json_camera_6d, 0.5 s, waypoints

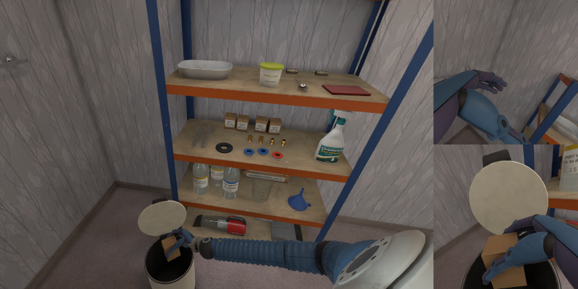R -233 496 988, -82 54 19, -17 -55 82, 64, tips 15 -4 143, 23 75 142, 6 76 142, -11 78 138. L -479 -294 401, 66 -7 75, 66 53 -53, 116, tips 15 27 139, 23 -111 142, 6 -111 142, -11 -111 137. Camera 1408, 3 -83 -56
{"right": {"position": [-0.233, 0.496, 0.988], "rotation": [-0.543, -0.641, -0.543, -0.169, -0.549, 0.818], "gripper": 0.064, "thumb": [0.015, -0.004, 0.143], "index": [0.023, 0.075, 0.142], "middle": [0.006, 0.076, 0.142], "ring": [-0.011, 0.078, 0.138]}, "left": {"position": [-0.479, -0.294, 0.401], "rotation": [0.360, -0.844, -0.397, 0.660, 0.531, -0.532], "gripper": 0.116, "thumb": [0.015, 0.027, 0.139], "index": [0.023, -0.111, 0.142], "middle": [0.006, -0.111, 0.142], "ring": [-0.011, -0.111, 0.137]}}

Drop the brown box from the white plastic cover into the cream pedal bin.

{"right": {"position": [-0.233, 0.498, 0.990], "rotation": [-0.545, -0.640, -0.541, -0.166, -0.551, 0.818], "gripper": 0.050, "thumb": [0.015, 0.002, 0.144], "index": [0.022, 0.071, 0.141], "middle": [0.006, 0.073, 0.141], "ring": [-0.011, 0.077, 0.138]}, "left": {"position": [-0.479, -0.294, 0.401], "rotation": [0.359, -0.844, -0.398, 0.660, 0.532, -0.531], "gripper": 0.116, "thumb": [0.015, 0.027, 0.139], "index": [0.023, -0.111, 0.142], "middle": [0.006, -0.111, 0.142], "ring": [-0.011, -0.111, 0.137]}}
